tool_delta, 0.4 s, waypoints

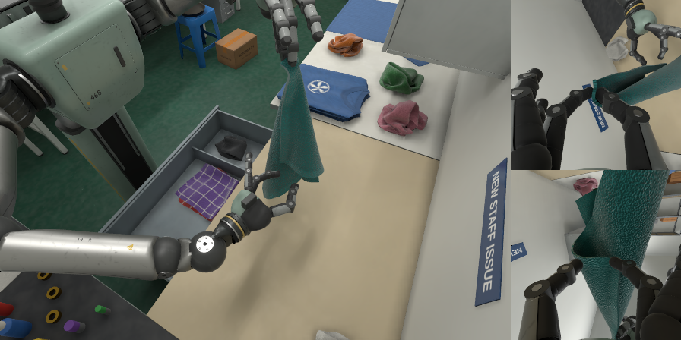R 42 535 349, 68 9 73, -73 0 68, 36, tips 0 -28 145, 23 103 129, 0 26 147, -23 102 129. L 47 261 421, 16 58 -80, -11 81 57, 0, tips 0 8 146, 23 -77 145, 0 -9 148, -23 -77 145. Base. Camera 1592, -4 81 59, 100 4 0

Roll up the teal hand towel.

R506495516500500500501t500500500i500500501m500500500r500500500 L500500500t500475485m500540473r500499500 B500500500
